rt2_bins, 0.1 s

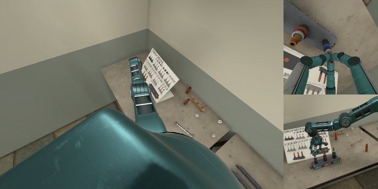R 375 475 133, 1 26 -96, 0 96 26, 5, tips 0 -10 152, 9 5 152, -10 6 152. Base. Camera 73 52 817, 34 40 -85, 76 -65 0

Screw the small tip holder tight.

0 128 128 128 128 128 82 255 128 128 128 128 128 128 128 128 128 128 128 128
